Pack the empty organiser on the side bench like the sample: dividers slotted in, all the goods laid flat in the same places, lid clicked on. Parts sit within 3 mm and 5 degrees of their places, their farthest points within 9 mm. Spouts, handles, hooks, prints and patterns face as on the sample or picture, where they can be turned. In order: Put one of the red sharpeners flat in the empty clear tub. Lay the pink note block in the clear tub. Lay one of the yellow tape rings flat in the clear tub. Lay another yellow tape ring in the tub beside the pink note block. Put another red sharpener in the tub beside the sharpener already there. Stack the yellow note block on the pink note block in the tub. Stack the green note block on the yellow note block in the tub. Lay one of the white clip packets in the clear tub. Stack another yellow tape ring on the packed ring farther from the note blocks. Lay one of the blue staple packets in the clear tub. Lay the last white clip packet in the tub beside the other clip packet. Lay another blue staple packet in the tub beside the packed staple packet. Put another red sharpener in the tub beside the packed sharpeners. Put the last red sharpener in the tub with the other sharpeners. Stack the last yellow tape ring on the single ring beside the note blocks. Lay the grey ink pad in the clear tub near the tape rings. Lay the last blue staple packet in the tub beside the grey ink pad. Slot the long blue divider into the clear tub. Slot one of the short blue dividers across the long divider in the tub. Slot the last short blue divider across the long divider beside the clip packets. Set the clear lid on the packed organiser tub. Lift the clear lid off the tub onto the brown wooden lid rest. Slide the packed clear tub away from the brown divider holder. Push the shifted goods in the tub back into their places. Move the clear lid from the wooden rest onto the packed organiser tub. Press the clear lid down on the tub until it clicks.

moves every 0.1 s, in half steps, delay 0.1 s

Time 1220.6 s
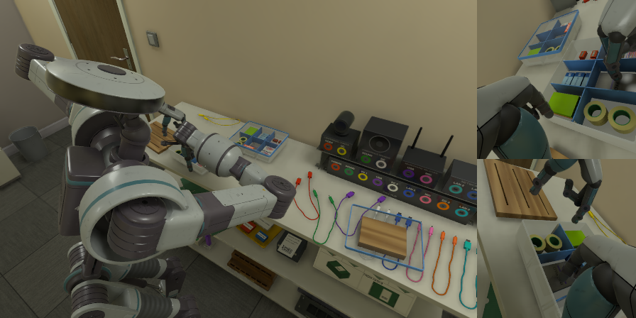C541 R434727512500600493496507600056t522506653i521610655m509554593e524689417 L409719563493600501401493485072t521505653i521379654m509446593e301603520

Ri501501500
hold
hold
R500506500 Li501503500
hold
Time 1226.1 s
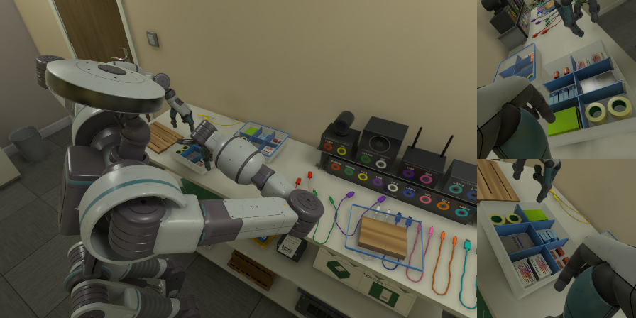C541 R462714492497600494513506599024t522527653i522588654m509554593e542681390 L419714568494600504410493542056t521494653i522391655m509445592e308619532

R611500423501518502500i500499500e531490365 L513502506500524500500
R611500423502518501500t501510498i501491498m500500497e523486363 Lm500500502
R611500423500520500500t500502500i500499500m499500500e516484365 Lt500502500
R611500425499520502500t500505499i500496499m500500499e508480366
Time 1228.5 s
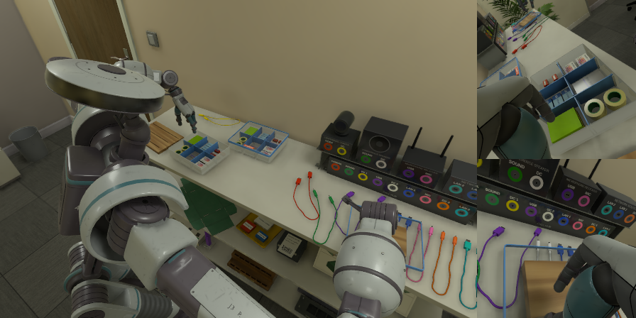C541 R606714394493599510584501554019t521530653i523586655m508554593e529655276 L423714569495600505420493559057t521495654i521389655m509446593e314622538

R609502425502520499500
R603506429501518498500
R592514438501514498500
R569520454501510498500
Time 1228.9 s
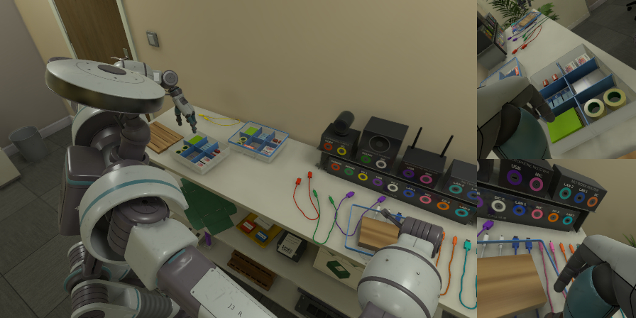C541 R630715378494599513591500541019t521530653i523586655m508554593e530655277 L423714569495600505420493559057t521495654i521389655m509446593e314622538

R545524470
R521516488499502498500
R505506497
hold
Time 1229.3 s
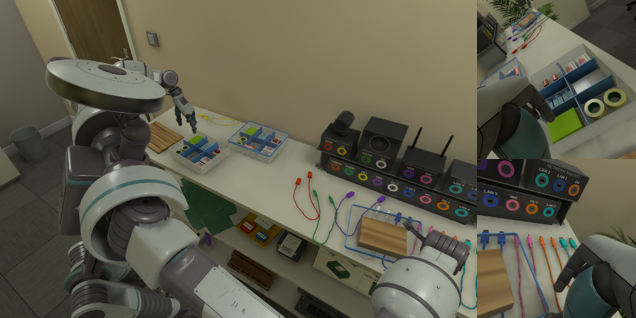C541 R641719371495599514593500537019t521530653i523586655m508554593e531657280 L423714569494600505420493559057t521495654i521389655m509446593e314622538

hold
hold
hold
hold
hold
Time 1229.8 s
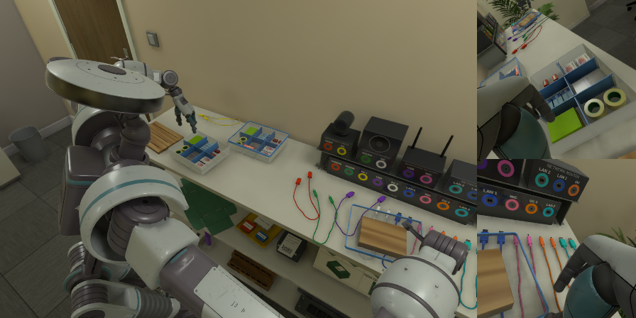C541 R640719371495599513593499537019t521530653i523586655m508554593e531657280 L423714569495600505420493559057t521495654i521389655m509446593e314622538

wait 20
L503500490501508502500
L506500479503518503500
R500502500 L514500462505530506500
L518500443508544509500
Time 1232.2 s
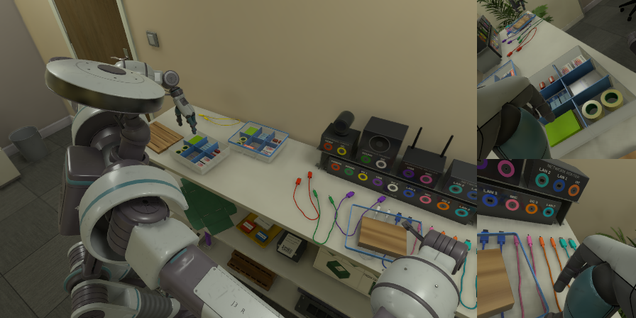C541 R640719371495599513593499537019t521530653i523586655m508554593e531657280 L423714567494600506424491564057t521495654i521389655m509446593e315623538

L524502422512558510500
R500500500 L527500412514566509500
L525500418514562509500
L521500433511552505500
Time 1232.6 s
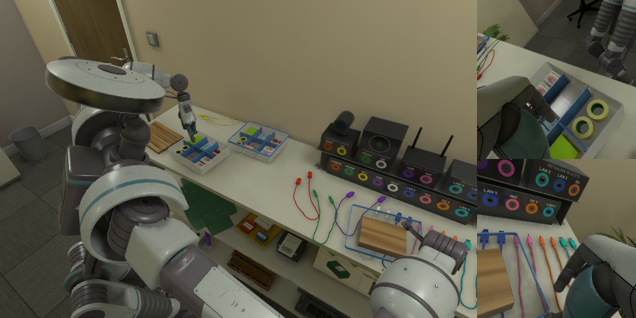C541 R640719371495599513593499537019t521530653i523586655m508554593e531657280 L428714553492598518456481588057t521495654i522389655m509446593e321624544

L514500454507536504500
L507500471503522503500
L502500486502510501500
hold
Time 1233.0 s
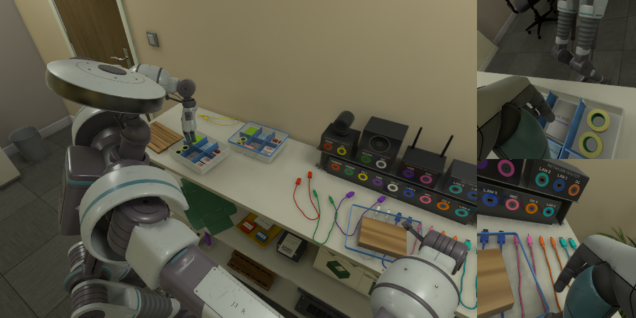C541 R640719371495599513593499537019t521530653i523586655m508554593e531657280 L432714542495596526484473595057t521495654i522389655m509446593e327627548

hold
hold
L500506500
L500510500
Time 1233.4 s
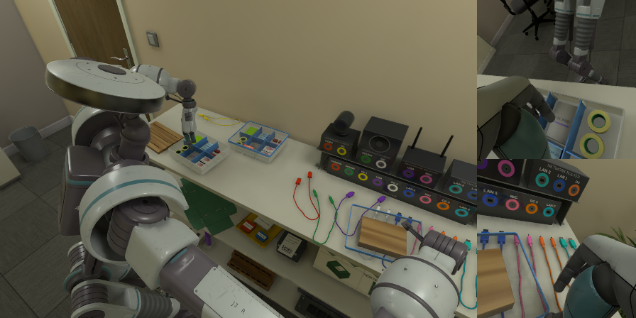C541 R640719371495599513593499537019t521530653i523586655m508554593e531657280 L432714541496596527484473595057t521495654i522389655m509446593e328627548

L500518500
L500526500
L500532500
L500532500
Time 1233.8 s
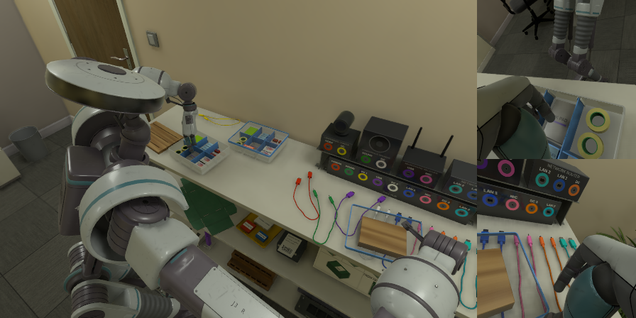C541 R640719371495599513593499537019t521530653i523586655m508554593e531657280 L432719541496596526484473595057t521495654i522389655m509446593e329627549

L501528498
L501520498
L502512501
L500508500
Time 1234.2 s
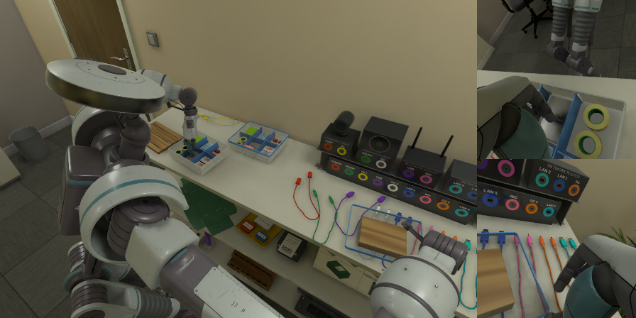C541 R640719371495599513593499537019t521530653i523586655m508554593e531657280 L432724541496596526484473595057t521495654i522389655m509446593e330628550

L500506500
L500506500
hold
L499506502
hold
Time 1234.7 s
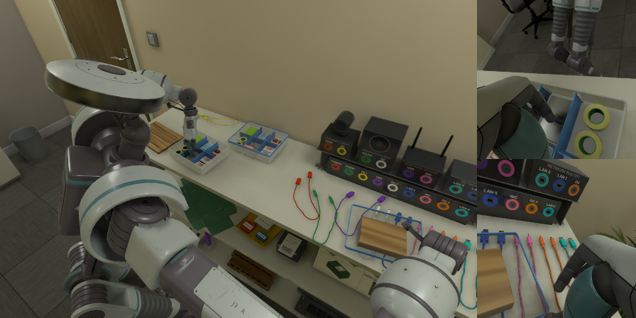C541 R640719371495599513593499537019t521530653i523586655m508554593e531657280 L432725541496597526484474595056t521495654i522390655m509446593e330628550

hold
L500504500502500501500
hold
Li499498500
L501504498
hold
L501504498
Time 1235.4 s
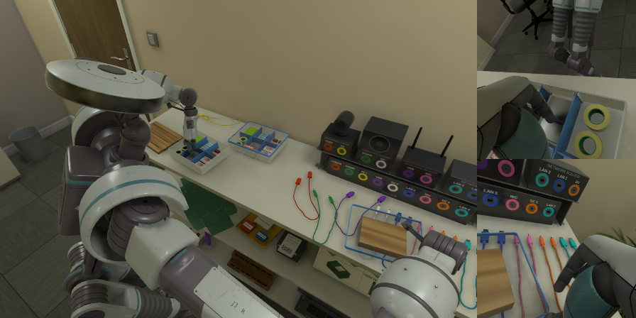C541 R640719371495599513593499537019t521530653i523586655m508554593e531657280 L432725541496597525485474595056t521495654i521391655m509446593e330628550

L501504498i500496500
Li500496499
Li500495499
hold
Li499495500
Li499495500
L501504498i499494500
L501504498e502508501
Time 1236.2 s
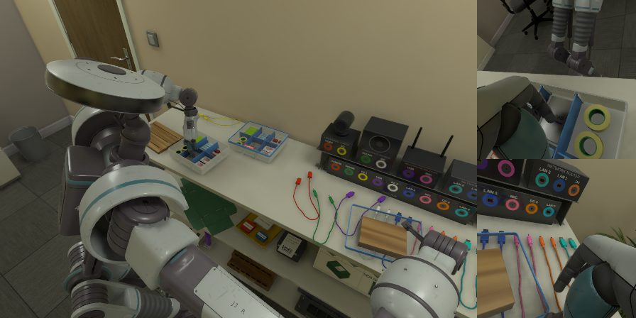C541 R640719371495599513593499537019t521530653i523586655m508554593e531657280 L432725541496597526485474595056t521495654i521390655m509446593e331628550

L501502498e498506499
Li500495499e500504500
L498500499
hold
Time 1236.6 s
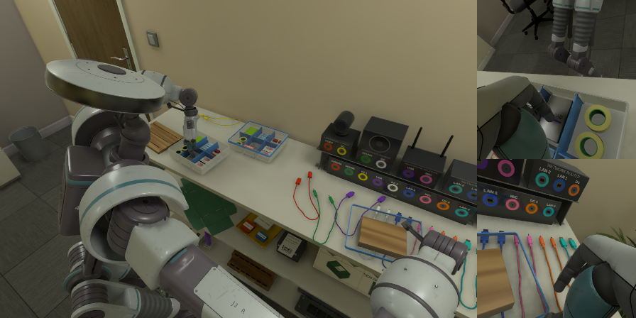C541 R640719371495599513593499537019t521530653i523586655m508554593e531657280 L432724540496597526485474595057t521495654i521388655m509446593e330629550

L500498500i501499500
Li501501500
L500498500i500503500
Li500504501
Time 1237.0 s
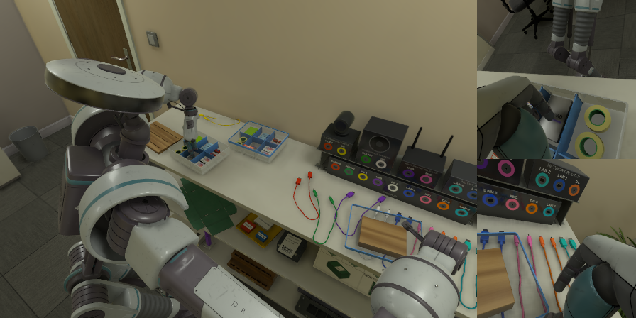C541 R640719371495599513593499537019t521530653i523586655m508554593e531657280 L432724540496596526485474595058t521495654i522386654m509446593e330629550

hold
hold
L500496500i500501500
L500488500
L500478500
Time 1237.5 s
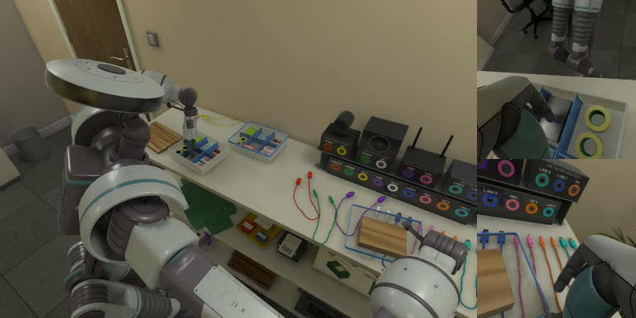C541 R640719371495599513593499537019t521530653i523586655m508554593e531657280 L432724540496596526485473595057t521495654i521389655m509446593e330629550

L500470500
L501462498
L501458496496498501500
L504464487486490498500
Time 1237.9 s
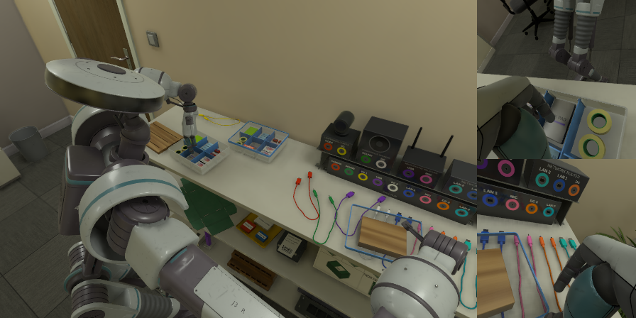C541 R640719371495599513593499537019t521530653i523586655m508554593e531657280 L432717540496596526485473595057t521495654i521390655m509446593e328628549

L510476474476484495500
L514488460467476492500
L515498452459472490500
L516502448456470486500
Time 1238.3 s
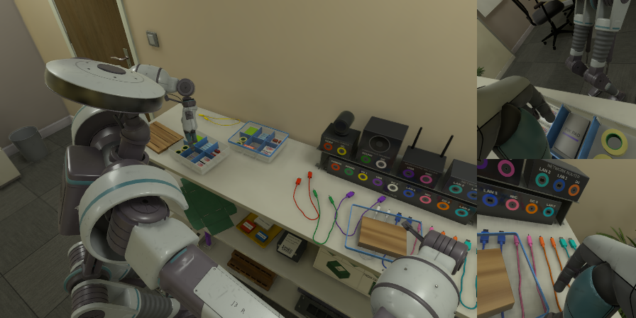C541 R640719371495599513593499537019t521530653i523586655m508554593e531657280 L434712534497599510473490596057t521495654i521390655m509446593e326627547

L516504448457470483500e474502482
Re500496500 L513506452462472482500e473500479
L510512459468474482500e478502483
L506522473479482487500e488498492
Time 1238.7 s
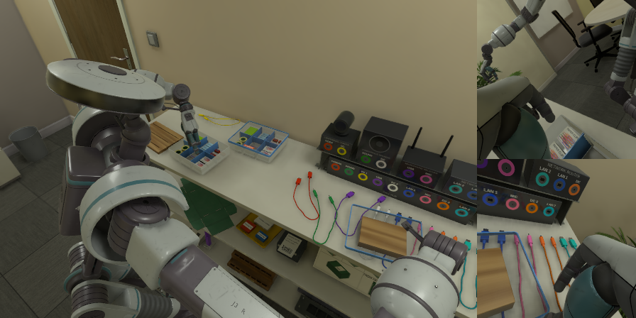C541 R640719371495599513593500537019t521530653i523586655m508554593e531657280 L438712522509598481454521586057t521495654i521390655m509446593e322627544

L503534484488490492500e502504501
L502534492
L501534498
L502522501
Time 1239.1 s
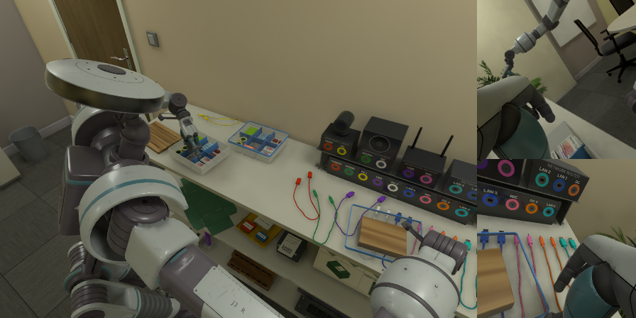C541 R640719371495599513593500537019t521530653i523586655m508554593e531657280 L439718518518594472448533579057t521495654i521390655m509446593e321627544

L500514500
L498506499
hold
hold
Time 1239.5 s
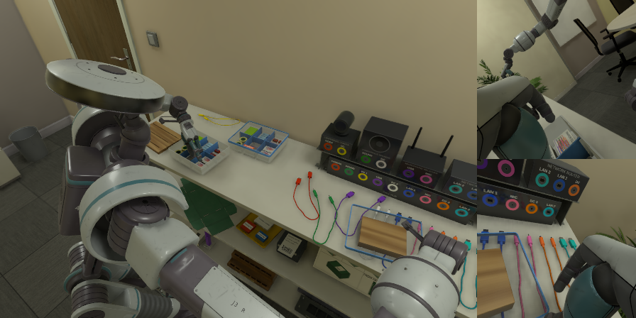C541 R640719371495599513593499537019t521530653i523586655m508554593e531657280 L439722518518594472448533579057t521495654i521390655m509446593e322628545

hold
L500502500
L500504500
L500506500
L500508500
L500508500
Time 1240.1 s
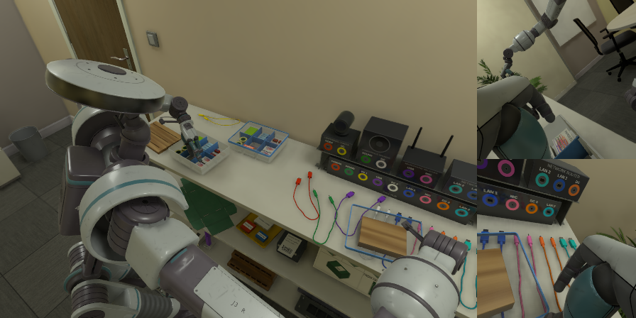C541 R640719371495599513593499537019t521530653i523586655m508554593e531657280 L439722518518594472448533579057t521495654i521390655m509446593e322628545

L500508500
L500506500
L500504500
hold
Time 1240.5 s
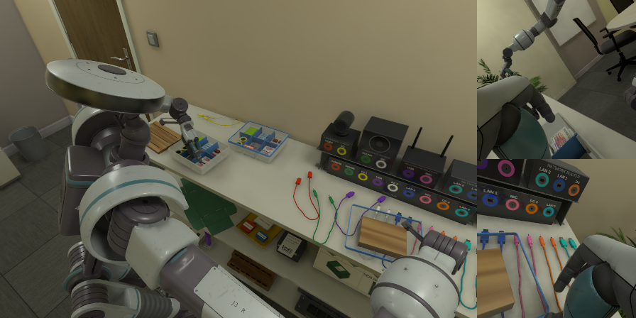C541 R640719371495599513593499537019t521530653i523586655m508554593e531657280 L439724518518594472448533579056t521494654i521390655m509446593e323628545

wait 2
L499504502t500501500
hold
Lt500502499
L499502502t500503499
hold
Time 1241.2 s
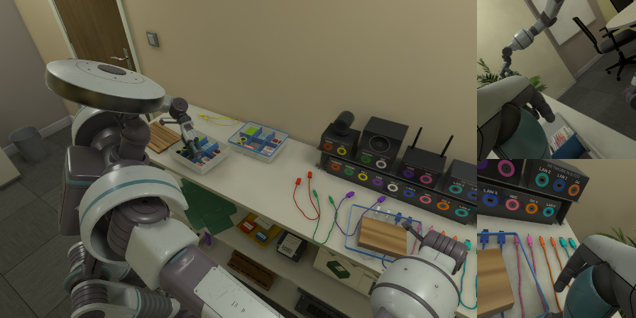C541 R640719371495599513593499537019t521530653i523586655m508554593e531657280 L439724518518595473448532579055t521493653i521390655m509446593e323628545

L500500500
L500498500t500503500
L500496500t500503500
L500496500t500501500
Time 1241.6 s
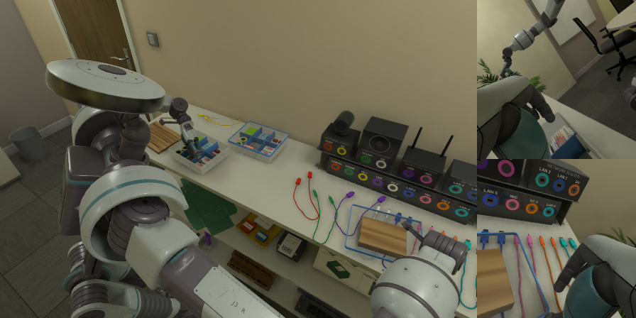C541 R640719371495599513593499537019t521530653i523586655m508554593e531657280 L439724518518594472448533579058t521496653i521390655m509446593e323628545

Lt500499501
hold
hold
Lt500499500
hold
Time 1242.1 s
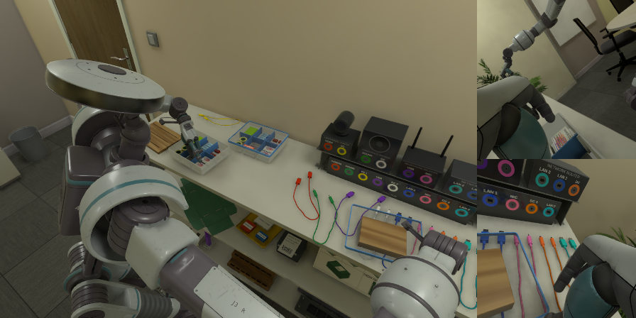C541 R640719371495599513593499537019t521530653i523586655m508554593e531657280 L439723518518594472448533579057t521495654i521390655m509446593e323628545

L500502500
L501504498
L501506498
L500506500
hold
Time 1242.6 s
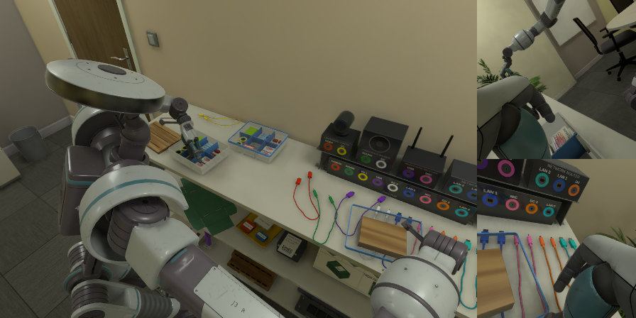C541 R640719371495599513593499537019t521530653i523586655m508554593e531657280 L439724518518595473448533579056t521494653i521390655m509446593e323628545

L499504502
L499504504
L499504504
hold
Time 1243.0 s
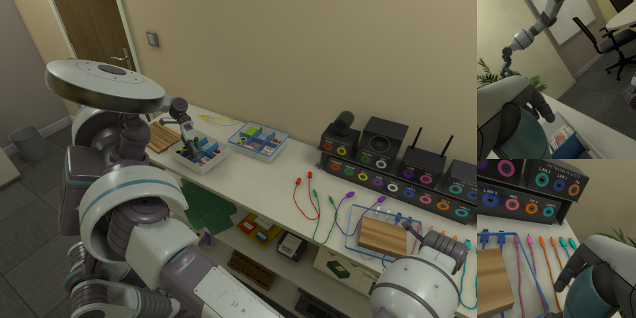C541 R640719371495599513593499537019t521530653i523586655m508554593e531657280 L439724518517595473448532579055t522493654i521390655m509446593e323628545

Lt500503500
hold
Lt500504499
Lt499505499
L499504502
L497504503
L496504505t499505500
hold
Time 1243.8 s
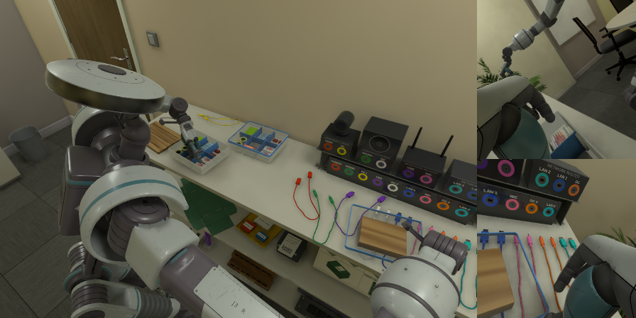C541 R640719371495599513593499537019t521530653i523586655m508554593e531657280 L438724519518595473448533579055t521493653i521390655m509446593e323628545

L499504504t500506500
hold
hold
Lt500506500
hold
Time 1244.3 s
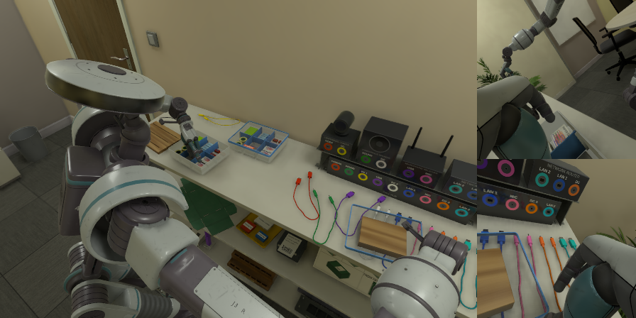C541 R640719371495599513593499537019t521530653i523586655m508554593e531657280 L438724519517595473448532579056t521494653i521390655m509446593e323628545

L502504501
Lt500507499
L500502500
hold
L499500502
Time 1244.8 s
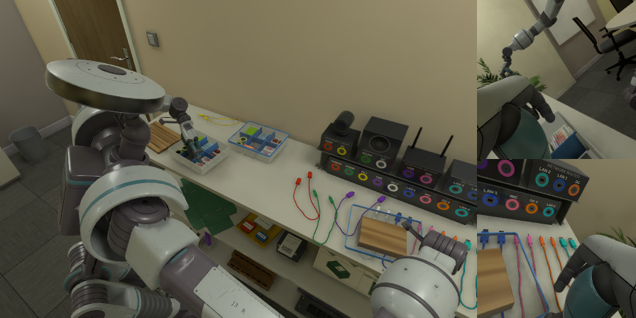C541 R640719371495599513593499537019t521530653i523586655m508554593e531657280 L439724519517595473448532579059t521497653i521390655m509446593e323628545

L499496502t500503500
L499492502t500501500
L500488500t500497500
L500486500t500495501
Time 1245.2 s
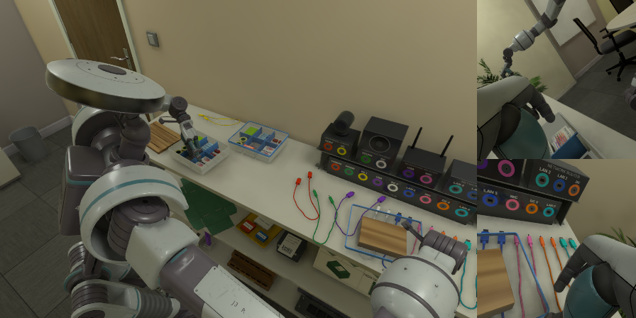C541 R640719371495599513593499537019t521530653i523586655m508554593e531657280 L438722519518594472448533579062t521500653i521390655m509446593e322628545

L500490500
Lt500497500
hold
L500500500
R500498500 L500498500
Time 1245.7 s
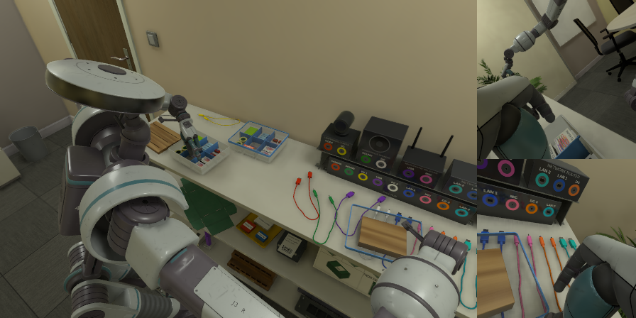C541 R640719371495599513593499537019t521530653i523586655m508554593e531657280 L439721519518594472448533579056t521495653i521390655m509446593e322627544

R500488500 L500488500
R500478500 L500478500
R499484502 L498466499
R499498502 L501456498
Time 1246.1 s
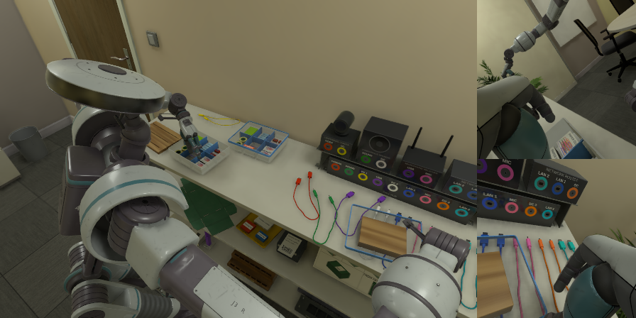C541 R640716371495599514593499537019t521530653i523586655m508554593e531656279 L439717519518594472448533579057t521495653i521390655m509446593e321627543

R499514502 L510446495505498504500
R502522501 L524442489510494507500t500497500i500501500
R500518500 L557456471510486509500t500494500i500504500e517506514
L591474457506480508500t500491500i500508500e543522536
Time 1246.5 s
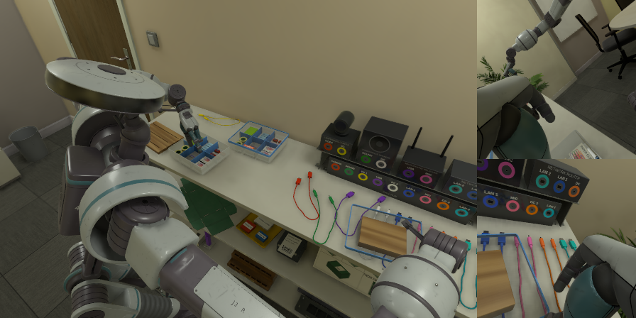C541 R640718372495599513593499537019t521530653i523586655m508554593e532657280 L442706518515596478444527579055t521493653i521390655m509446593e318624542

L610490448503476505500t500489500i500510500e571532549
L616498448503472505500t500488500i500511500
L618502444501470504500t500490500i500511500
L618496444501470502500t500491500i501511500
